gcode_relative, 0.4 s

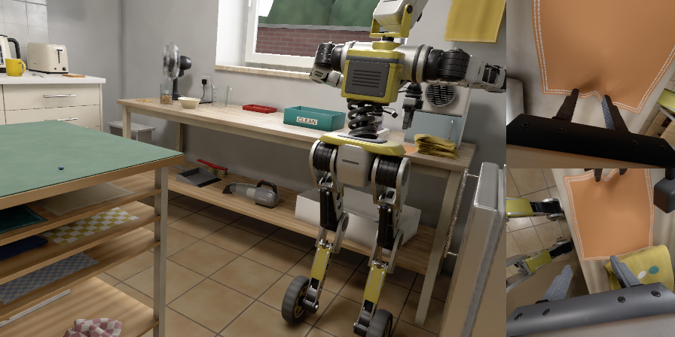R 330 -61 897, 0 0 -100, 100 4 0, 70. L 403 102 793, 0 0 -100, -100 -3 0, 43. Base. Camera -1394 -414 1121, 81 52 -28, 56 -82 8

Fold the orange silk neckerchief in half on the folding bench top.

T2 G91 G1 X0.0 Y-0.7 Z0.0 A0.0 B0.0 C0.0 S39.3
